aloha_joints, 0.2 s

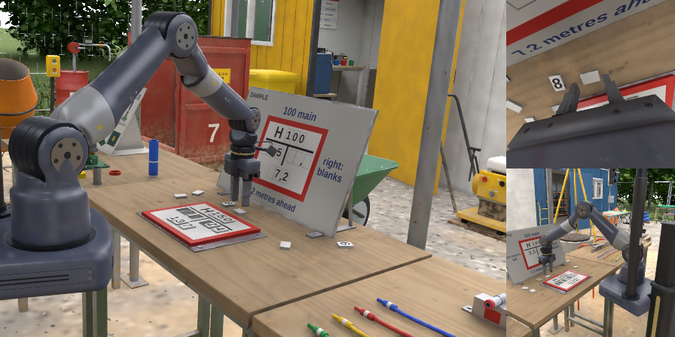R joints -31 58 64 0 58 16, 543 289 40, 0 0 -100, 25 -97 0, 45. Torso joints 516. Base. Camera 70 -1060 486, 34 91 -24, 94 -34 6
[-0.539, 1.013, 1.121, 0.000, 1.005, 0.284, 0.41, 0.516, 0.000, 0.000, 0.000]

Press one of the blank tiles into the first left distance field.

[-0.540, 1.045, 1.114, 0.000, 0.982, 0.294, 0.41, 0.516, 0.000, 0.000, 0.000]
